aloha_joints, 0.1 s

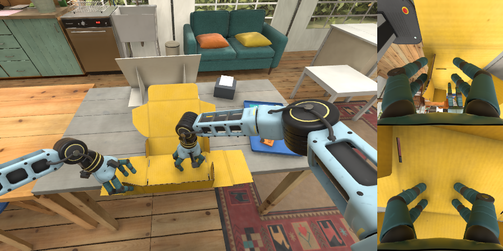R joints 85 14 -113 76 -89 65 144, 491 -43 797, 0 0 -100, -16 99 0, 50, tips 19 -33 131, 19 33 131, -19 32 131, -19 -34 131. L joints 61 64 -84 106 -84 57 33, 424 184 824, -1 -47 -88, 100 -1 -1, 46, tips 19 31 131, 19 -31 131, -19 -34 131, -19 31 131. Torso joints 689. Base. Head -6 46. Camera 130 -7 1391, 69 -7 -72, -10 -99 0
[1.066, 1.110, -1.469, 1.845, -1.460, 0.996, 0.575, 0.41, 0.019, 0.031, 0.131, 0.019, -0.031, 0.131, -0.019, -0.034, 0.131, -0.019, 0.031, 0.131, 1.482, 0.248, -1.968, 1.333, -1.558, 1.142, 2.508, 0.45, 0.019, -0.033, 0.131, 0.019, 0.033, 0.131, -0.019, 0.032, 0.131, -0.019, -0.034, 0.131, 0.689, 0.000, 0.000, 0.000, -0.101, 0.800]

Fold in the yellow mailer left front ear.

[1.147, 0.948, -1.484, 1.731, -1.546, 1.123, 0.685, 0.41, 0.019, 0.031, 0.131, 0.019, -0.031, 0.131, -0.019, -0.030, 0.131, -0.019, 0.032, 0.131, 1.465, 0.238, -1.977, 1.313, -1.565, 1.130, 2.497, 0.46, 0.019, -0.034, 0.131, 0.019, 0.035, 0.131, -0.019, 0.040, 0.132, -0.019, -0.034, 0.132, 0.688, 0.000, 0.000, 0.000, -0.100, 0.800]
